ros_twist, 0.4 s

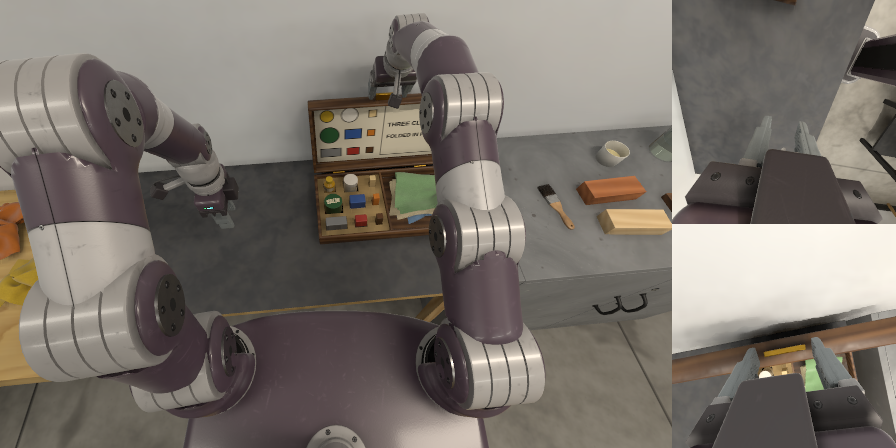R 714 -133 292, 44 2 -90, 7 -100 2, 75. L 383 244 224, 1 0 -100, -99 -11 -1, 36. Base. Head 0 60. Camera 10 0 839, 49 0 -87, 0 -100 0

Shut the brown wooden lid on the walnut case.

right_twist: {linear: {x: 0.008, y: 0.000, z: -0.018}, angular: {x: 0.00, y: 0.01, z: 0.00}}
right_gripper: {position: 0.082}
left_twist: {linear: {x: 0.000, y: 0.000, z: 0.000}, angular: {x: 0.00, y: 0.00, z: 0.00}}
left_gripper: {position: 0.036}
cmd_vel: {linear: {x: 0.000, y: 0.000}, angular: {z: 0.000}}
head: {pan: 0.00, tilt: 0.00}
